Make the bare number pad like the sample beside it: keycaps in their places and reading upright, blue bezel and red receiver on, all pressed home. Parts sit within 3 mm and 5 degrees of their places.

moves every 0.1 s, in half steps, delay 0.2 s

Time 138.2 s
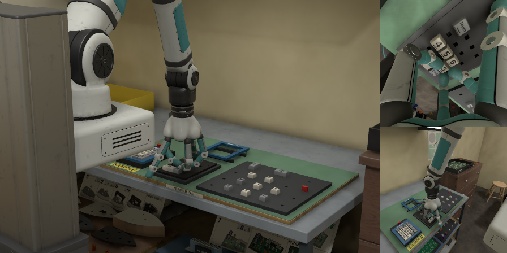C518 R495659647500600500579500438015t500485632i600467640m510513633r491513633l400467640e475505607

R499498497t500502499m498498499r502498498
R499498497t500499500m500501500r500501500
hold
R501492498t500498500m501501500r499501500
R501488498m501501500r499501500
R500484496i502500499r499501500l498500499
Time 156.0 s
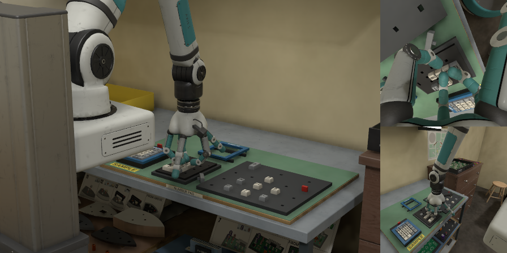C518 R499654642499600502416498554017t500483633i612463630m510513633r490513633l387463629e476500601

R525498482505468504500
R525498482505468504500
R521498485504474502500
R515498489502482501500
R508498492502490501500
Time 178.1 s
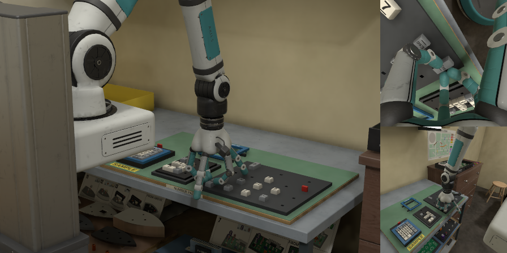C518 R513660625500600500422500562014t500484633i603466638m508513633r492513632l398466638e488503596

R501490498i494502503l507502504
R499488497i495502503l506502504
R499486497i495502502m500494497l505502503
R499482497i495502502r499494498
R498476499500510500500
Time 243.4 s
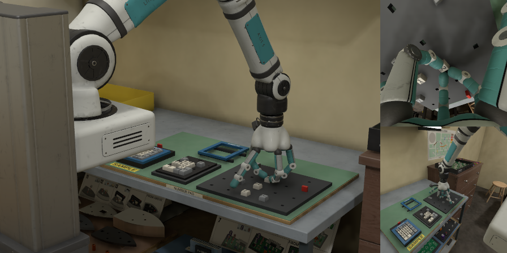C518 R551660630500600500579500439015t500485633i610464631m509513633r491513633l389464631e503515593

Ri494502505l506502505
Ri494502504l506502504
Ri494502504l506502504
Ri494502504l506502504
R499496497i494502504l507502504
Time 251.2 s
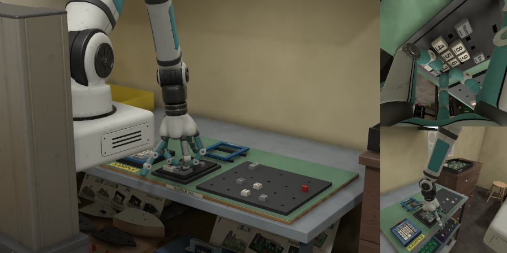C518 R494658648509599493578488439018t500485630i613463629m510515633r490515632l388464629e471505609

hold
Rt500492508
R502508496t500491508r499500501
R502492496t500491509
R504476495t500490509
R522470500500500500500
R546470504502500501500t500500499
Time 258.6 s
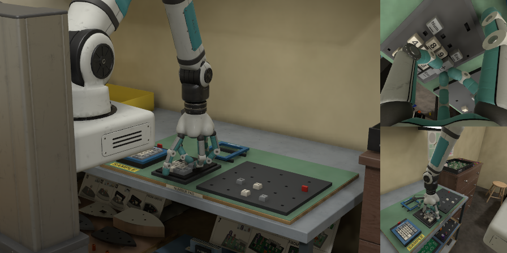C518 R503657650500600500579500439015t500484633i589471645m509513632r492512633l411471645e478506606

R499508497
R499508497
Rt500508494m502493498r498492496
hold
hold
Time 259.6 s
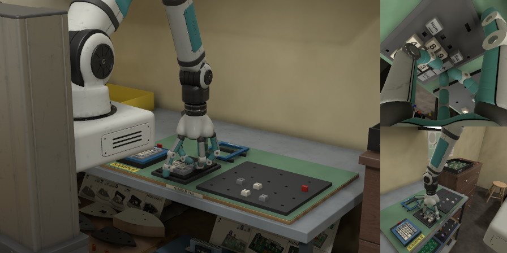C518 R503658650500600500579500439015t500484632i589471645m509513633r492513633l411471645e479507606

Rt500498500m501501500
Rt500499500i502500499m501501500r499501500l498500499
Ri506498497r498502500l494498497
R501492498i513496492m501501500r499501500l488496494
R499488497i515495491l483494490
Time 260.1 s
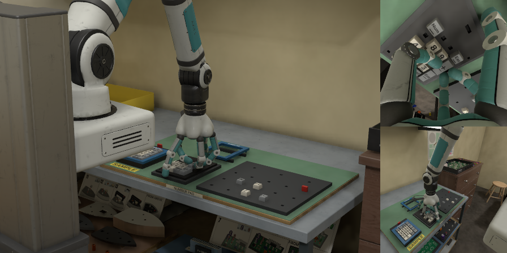C518 R503658650500600500579500439018t500482632i590471645m509514632r491514633l411471645e478507607

R500490496i514495490m501500500l485495490
Ri511496491l489497491
R501498498i505498495l493498494
Rt500500501r499500500
hold
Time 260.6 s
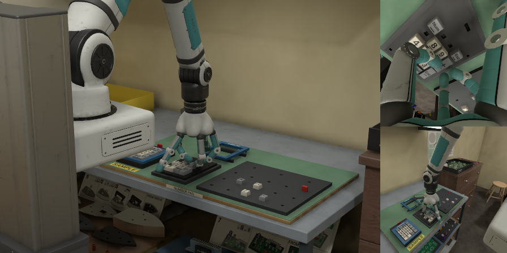C518 R503657650500600500579500439019t500482632i607465635m510515632r490515633l392465634e478505606

R502494496l499500499
R502490496499500497500
R506490492494500493500
R511494489491500490500
R514498488491500490500
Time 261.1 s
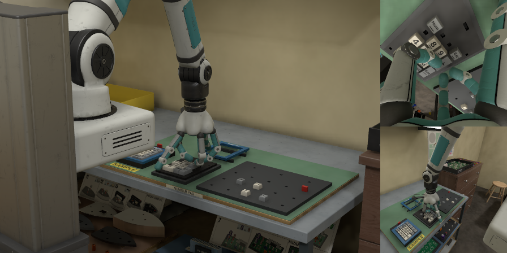C518 R504656650501600499579498439020t500482633i607465635m510514632r489515633l387464629e478505605

R512500488491500490500
R508502492
R502506496499500497500
R502508496
R502506496
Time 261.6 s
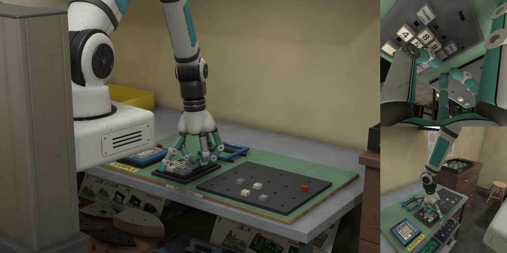C518 R507656648509599493578488439020t500482633i607465635m510514632r489515633l387464629e477505607

R502506496
R500508496t500498501
R499512497t500497502
R499516497t500496503
R500516496t500494505
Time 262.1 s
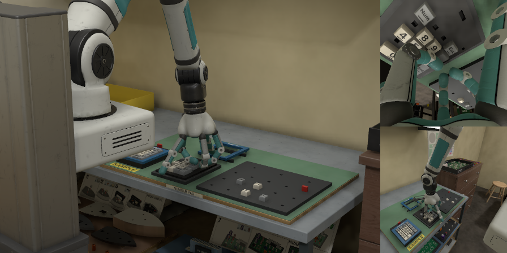C518 R507657648509599493578488439018t500485630i607465635m510514632r489515633l387464629e477506607

R500514494t500493506
Rt500493507
Rt500492508
hold
R500510496t500491509
R500506496t500490510
R500492496
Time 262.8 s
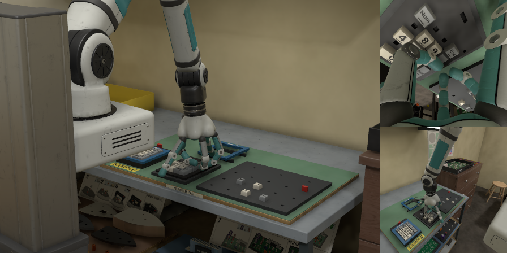C518 R507659648509599493579489439018t500485629i607465635m510514632r489515633l387464629e478507608

R501476492t500489510
R510470482
R525472465502500501500t500499500
R546478441503500503500t500506495
R563484422503500503500t500507494
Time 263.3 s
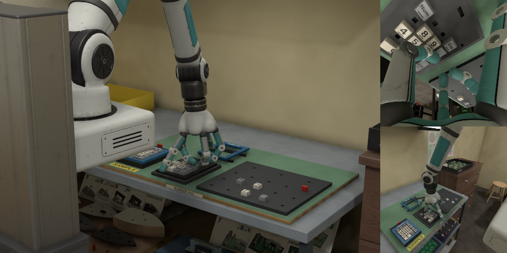C518 R507655646509599493578488439025t500475639i607465635m510514632r489515633l387464629e477504605

R572490411505500504500
R574496405504500506500
R575500404504500506500t500501499
R576500406503500503500
R573500409503500503500
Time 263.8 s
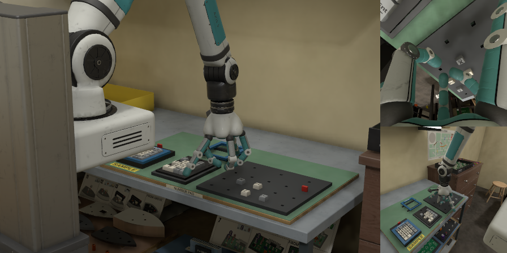C518 R524651626505600497579494439020t500481633i607465635m510514632r489515633l387464629e487500592

R566500415503500503500
R551500435501500503500
R533500457501500503500
R516500478
hold
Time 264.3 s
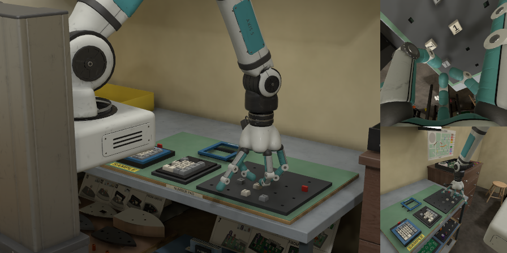C518 R543652603500600500579500439020t500482633i607465635m510514632r489515633l387464629e498500578

hold
hold
hold
hold
hold
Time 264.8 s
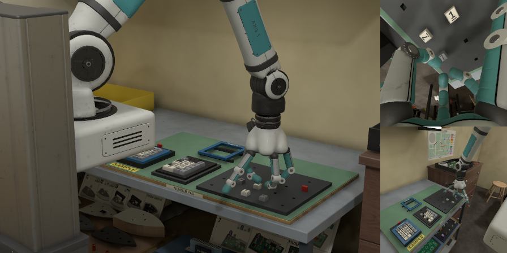C518 R545652601500600500579501439020t500482633i607465635m510514632r489515633l387464629e500501577

R497498501
hold
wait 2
R499510497
R499520497
R501524498
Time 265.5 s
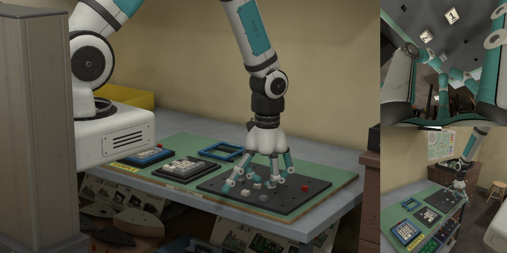C518 R544652601500600500579500439020t500482633i607465635m510514632r489515633l387464629e500501577

R499526497
R498524499
R498518499
R499512497
R499506497
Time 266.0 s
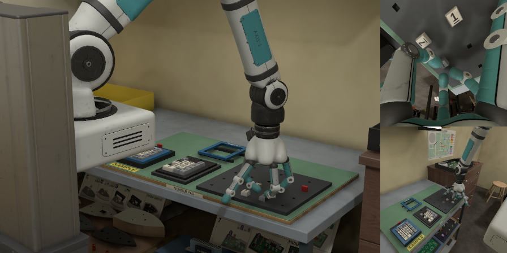C518 R544658601499600500579501439020t500482633i607465635m510514632r489515633l387464629e503505579

hold
hold
R498500499t500504500i506498494m498497500r502497500
Rt500505500m497496500r503496500
Rt500505500r503496500
Rt500501500m500499500r501499499
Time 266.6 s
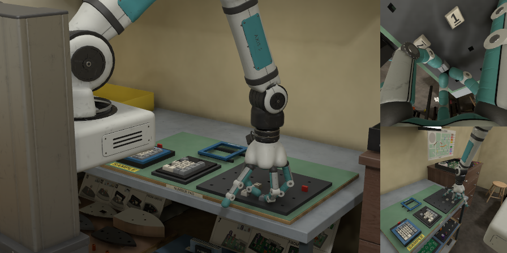C518 R544660601500600500579500439019t500482633i607465635m510514632r489515633l387464629e504506579

Rt500502498i504499496m499498498r502498497l501500501
Rt500504496i502500499m497497496r503496496l505501505
Rt500506495i498501502m497496495r504495495l506502505
Ri495502504m497496496r504495496l506502505
Ri494502505l506502505
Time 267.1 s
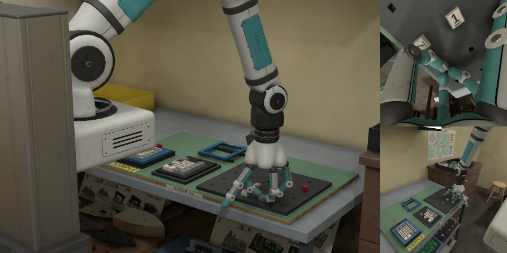C518 R544660601500600500579500439015t500485633i608465634m509513633r490513633l388464630e505506579

Ri494502504l506502505
Ri495502504l506502505
Rl506502504
Ri495501503
Ri499500501
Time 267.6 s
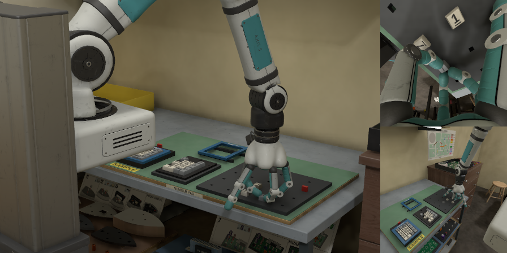C518 R544660601500600500579500439015t500485633i601467639m509513633r491513633l397467638e505506579

R501494498l504501502
R499492497i498501501l505502503
R499490497i499501501l505502503
R498488499i499500501l505501502
R498484499i498500501
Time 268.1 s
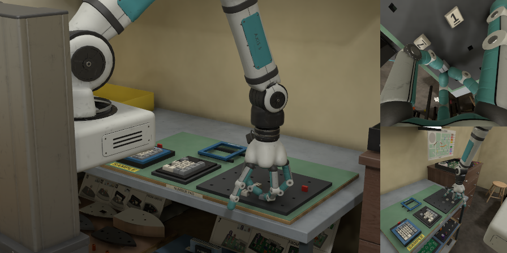C518 R544659601500600500579500439015t500485633i598468641m509513633r491513633l405469642e504506579

R493478506498494499500i500500499l503501501
R483472519498484499500i501500499l502501501
R467472543500470500500t500505496i498501501l502501501
R450476568502452501500i495502503
R435484588500436500500
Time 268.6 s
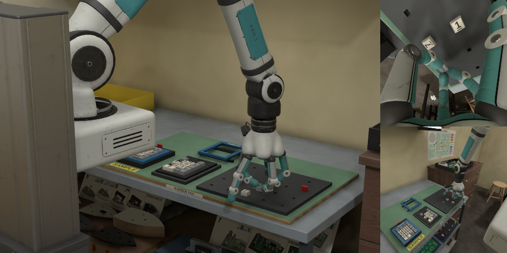C518 R542654604500600500584500446015t500485633i598468641m509513633r491513633l410471644e500502579

R429492598500428500500
R425498601500424500500
R424498603502424501500
R424498603502424501500i498500501m496496497
R425498601501424503500
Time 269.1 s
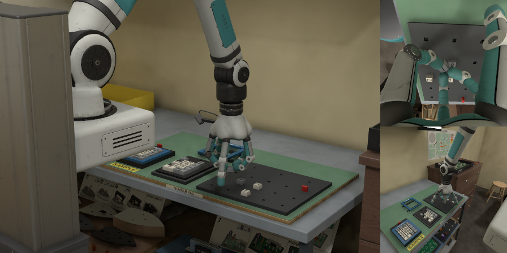C518 R524651630501600499600499507015t500485633i593470644m509513632r491513633l411471645e489500591

R429500598501426503500
R434504591502432501500
R445508575502444501500
R461512551502462501500
R479510528502478501500
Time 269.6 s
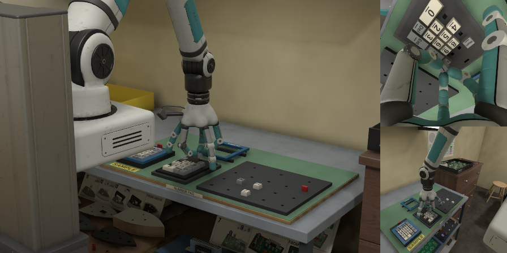C518 R504652657501600500573500569015t500485633i591470645m509513633r491513633l411471645e477505605

R494506508
R500502500
hold
hold
hold
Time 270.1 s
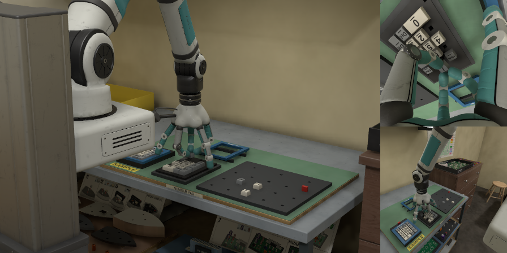C518 R500655663500600500562500578015t500485633i591470645m509513633r491513633l411471645e475508610

hold
R500498496
R502498494
R502498496
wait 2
R499502497503500503500t500507495m495494495r505493494
R499508497504500506500
R502508496504500506500t500508494r506493493
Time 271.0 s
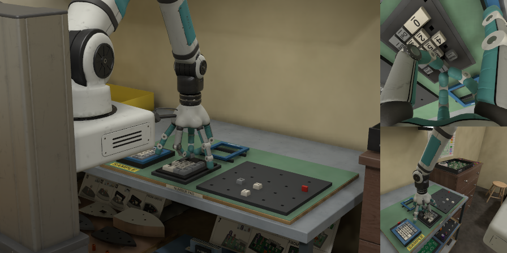C518 R500655662500600500562500578015t500485633i591470645m509513633r491513633l411471645e475508610

R503506497506500507500
R502506496
R502506496503500503500
R499504497
R499506497502500501500
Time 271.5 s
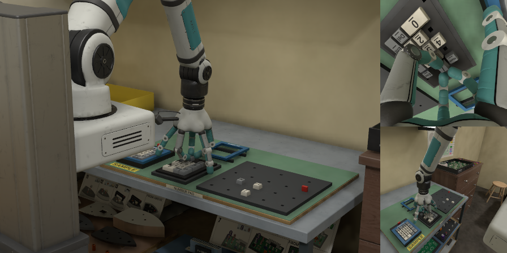C518 R500657662495600504562500578015t500485633i591470645m509513633r491513633l411471645e478509610

R499510497
R498512495
R498512495
R498512495
Rt500506496m494493494
